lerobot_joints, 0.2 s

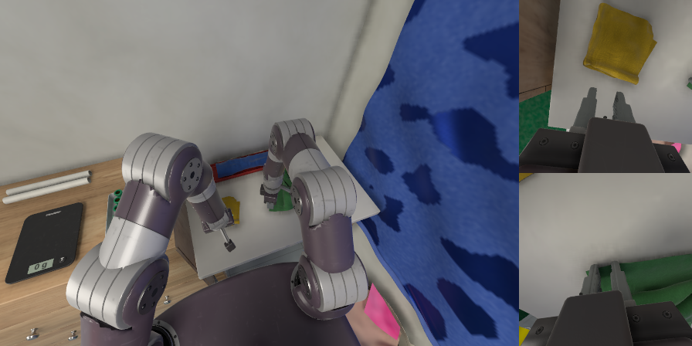R joints 7 43 40 80 0 17 -66, 438 -235 14, -1 0 -100, 86 -52 0, 19. L joints -39 40 11 124 53 -14 -15, 372 -8 106, 31 -1 -95, -1 -100 0, 28. Torso joints 740. Base. Head -20 52. Camera 13 -27 832, 58 -21 -79, -34 -94 0
{"right_j1.pos": 6.8, "right_j2.pos": 43.0, "right_j3.pos": 40.0, "right_j4.pos": 80.4, "right_j5.pos": -0.2, "right_j6.pos": 16.8, "right_j7.pos": -65.5, "right_grip.pos": 21, "left_j1.pos": -38.9, "left_j2.pos": 39.6, "left_j3.pos": 10.6, "left_j4.pos": 123.6, "left_j5.pos": 52.7, "left_j6.pos": -14.0, "left_j7.pos": -14.8, "left_grip.pos": 30, "t1.pos": 740.4, "forward.pos": 0.0, "left.pos": 0.0, "turn_left.pos": 0.0, "pan.pos": -20.0, "tilt.pos": 52.0}

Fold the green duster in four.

{"right_j1.pos": 4.2, "right_j2.pos": 42.1, "right_j3.pos": 41.0, "right_j4.pos": 81.9, "right_j5.pos": 0.4, "right_j6.pos": 15.4, "right_j7.pos": -63.5, "right_grip.pos": 21, "left_j1.pos": -38.9, "left_j2.pos": 39.5, "left_j3.pos": 10.6, "left_j4.pos": 123.6, "left_j5.pos": 52.7, "left_j6.pos": -14.0, "left_j7.pos": -14.8, "left_grip.pos": 30, "t1.pos": 740.2, "forward.pos": 0.1, "left.pos": 0.0, "turn_left.pos": 0.0, "pan.pos": -20.0, "tilt.pos": 52.0}
